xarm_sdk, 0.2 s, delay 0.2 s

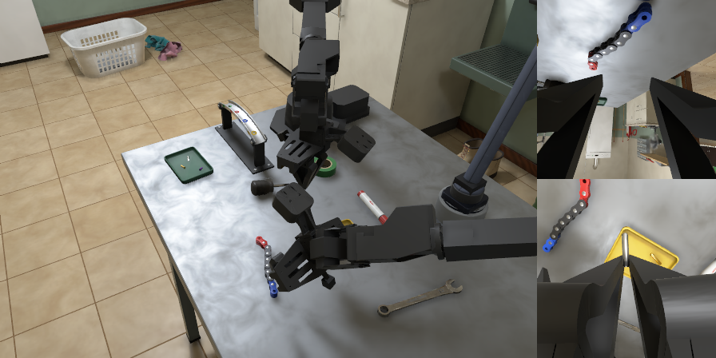R 323 -126 999, 2 2 -100, -91 -42 -2, 4. L 433 -39 938, 17 -67 -72, 97 23 1, 38. Camera 711 381 1538, -40 -66 -64, -85 53 -2
right.set_servo_cartesian([322.6, -126.1, 998.9, -178.7, 0.7, -65.4])
right.set_gripper_position(49)
left.set_servo_cartesian([432.6, -39.1, 938.3, 179.2, 43.9, 102.7])
left.set_gripper_position(486)

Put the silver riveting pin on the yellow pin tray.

right.set_servo_cartesian([311.2, -88.5, 955.2, -181.0, -11.7, -58.4])
right.set_gripper_position(0)
left.set_servo_cartesian([446.8, 24.0, 955.9, 179.5, 43.8, 103.5])
left.set_gripper_position(485)
